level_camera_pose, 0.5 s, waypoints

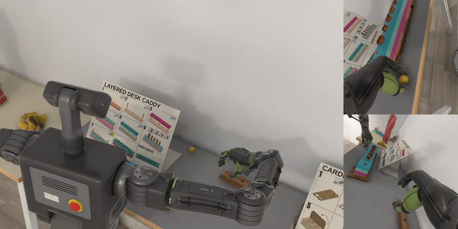R 266 1125 1282, -27 94 23, -59 -35 73, 50, tips 15 14 125, 24 80 126, 7 79 126, -10 40 66, -21 39 59. L -328 1281 1415, 0 99 16, -99 3 -15, 19, tips 15 -27 125, 24 -62 126, 6 -62 125, -10 -40 66, -22 -39 60. Base. Camera 1300, 3 57 82, 100 -4 0
R566781571473594523441465573050t500500500i500500500m500500500r500500500l500500500 L418820604500599516401503485019t500500500i500500500m500500500r500500500l500500500 B500500500

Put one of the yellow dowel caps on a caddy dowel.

Rt501499500i500501500m500501500r500500499 L418820604500599516401503485001t503476492i498511496m499510496r500500497l501500498
